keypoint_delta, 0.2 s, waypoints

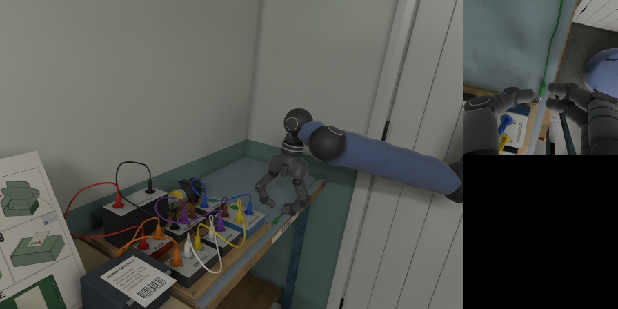R 175 443 818, -7 100 0, 92 7 -40, 20, tips 0 -22 159, 15 21 160, -15 20 160. Base. Camera 1304, 3 33 94, 100 -8 0

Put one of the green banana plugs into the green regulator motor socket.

R499509500502500507507499495t500500500i500500500m500500499 B500500500
